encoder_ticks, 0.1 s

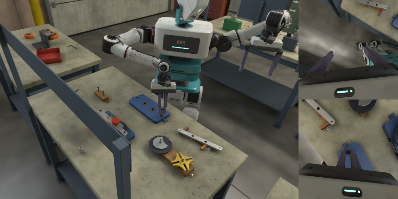R joints 98 24 -104 114 81 -74 -103, 417 -43 58, 20 6 -98, 25 -97 0, 17. L joints 15 119 13 113 128 -102 27, 296 393 313, 0 0 -100, 0 -100 0, 128. Torso joints 374. Base. Camera 1364 60 862, -78 -15 -61, -21 98 3
3166,2322,866,3345,2967,1204,876,17,2216,3408,2192,3331,3508,884,2350,128,374,0,0,2048

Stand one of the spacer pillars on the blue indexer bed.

3159,2321,861,3344,2957,1209,879,0,2216,3408,2192,3331,3508,884,2350,128,374,0,0,2048
